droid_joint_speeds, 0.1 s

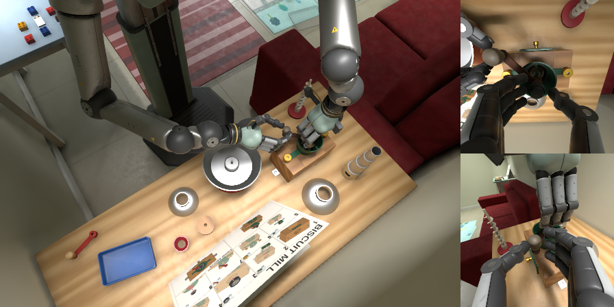R joints 10 24 -17 101 -48 -9 118, 579 -27 191, 50 81 -31, 85 -52 1, 23, tips 0 -21 145, 23 19 147, 0 19 147, -23 19 147. L joints 99 -3 -128 54 -62 30 44, 654 40 194, 0 0 -100, 29 96 -1, 35, tips 0 27 145, 23 -24 146, 0 -25 146, -23 -24 146. Torso joints 801. Base. Camera 741 -427 977, -26 28 -92, 70 72 2

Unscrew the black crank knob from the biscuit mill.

[0.01, 0.00, 0.00, 0.02, -0.01, -0.01, 0.02, 0.83, 0.000, 0.000, 0.000, 0.000, 0.000, 0.000, 0.000, 0.000, 0.000, 0.000, 0.000, 0.000, 0.04, -0.02, -0.11, 0.03, 0.10, 0.08, -2.03, 0.73, 0.000, 0.000, 0.000, 0.000, 0.000, 0.000, 0.000, 0.000, 0.000, 0.000, 0.000, 0.000, -0.007, 0.000, 0.000, 0.00]
